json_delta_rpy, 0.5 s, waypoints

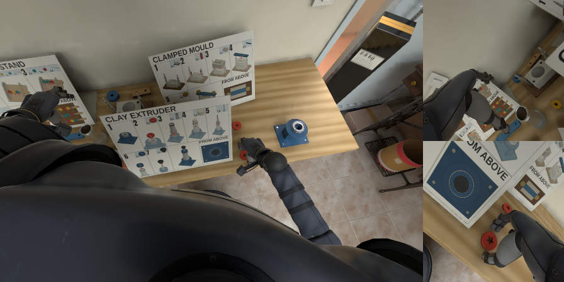R 374 -47 18, 0 0 -100, 78 62 0, 54, tips 15 12 124, 23 81 125, 7 81 125, -10 40 66, -22 39 60. L 248 561 248, 15 29 -95, -92 -30 -24, 96, tips 15 12 123, 24 -105 124, 6 -106 125, -10 -40 66, -21 -39 60. Base. Head 18 68. Camera 104 18 758, 36 12 -93, 31 -95 0

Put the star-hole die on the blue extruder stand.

{"right": {"position": {"x": -0.4, "y": 0.3, "z": -3.9}, "thumb": {"thumb_x": 0.1, "thumb_y": -0.3, "thumb_z": 0.0}, "index": {"index_x": 0.0, "index_y": 0.2, "index_z": 0.0}, "middle": {"middle_x": 0.0, "middle_y": 0.2, "middle_z": 0.0}, "little": {"little_x": 0.2, "little_y": 0.0, "little_z": 0.1}}, "left": {"position": {"x": 0.0, "y": -0.1, "z": 0.0}, "thumb": {"thumb_x": -0.1, "thumb_y": -0.3, "thumb_z": 0.1}, "index": {"index_x": -0.4, "index_y": -0.2, "index_z": -0.1}, "middle": {"middle_x": 0.1, "middle_y": 0.0, "middle_z": 0.0}, "ring": {"ring_x": 0.0, "ring_y": 0.0, "ring_z": -0.2}, "little": {"little_x": 0.4, "little_y": 0.7, "little_z": -0.1}}}
